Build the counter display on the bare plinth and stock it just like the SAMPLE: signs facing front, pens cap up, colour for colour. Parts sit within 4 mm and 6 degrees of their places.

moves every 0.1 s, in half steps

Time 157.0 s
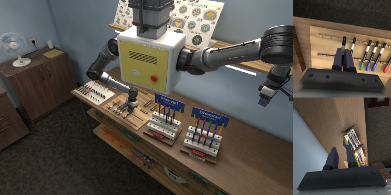C539 R652662436500600500426500432024e607563393 L466768532484597481425501566009e404681550

L559472444527502474500
L560470446527502474500e500520462
L558470447527500474500e503520458
L559470449529500474500e505524450
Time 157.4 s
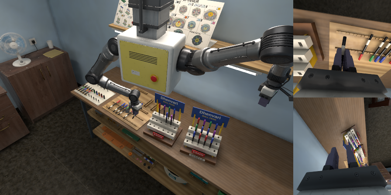C539 R652662436500600500426500432024e606563393 L478762521502600501425501567009e404685541

L558470447529502474500e509526443
L560472451529502474500e513526443
L559474458527500474500
L561478461527500474500
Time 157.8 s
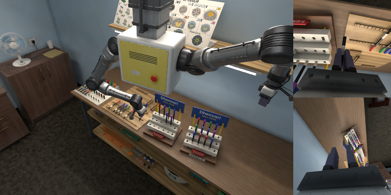C539 R652662436500600500426500432024e606563393 L491756511521595521426501567009e407690529

L560480464529502474500
L562482468529502474500
L562486472529502474500e534524457
L564488476527502474500e538524464
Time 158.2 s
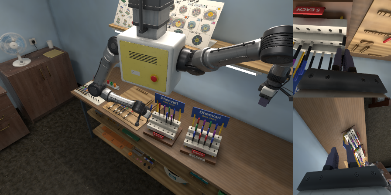C539 R652662436500600500426500432024e606563393 L504753504539583540427501568009e413695518

L563486478527502474500e540522464
L562486477527500474500e541520463
L562488477528500476500e545520465
L570492491526502477500e552522475
